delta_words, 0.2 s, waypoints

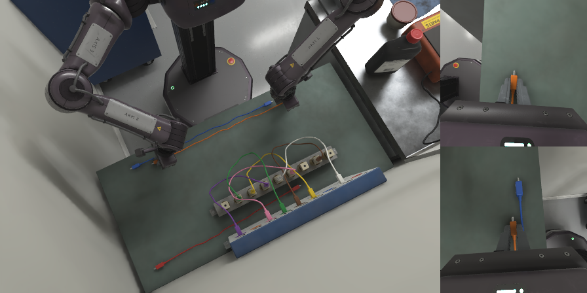R -227 1127 197, -34 93 -16, -44 0 90, 12. L 253 1129 430, 28 95 13, 43 0 -90, 12. Base. Camera 1143, 0 98 22, 100 0 0

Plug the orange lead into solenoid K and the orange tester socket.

R down 1 near 1 tipaway 0 close 12 L right 1 near 3 tipaway 0 close 12 B500500500
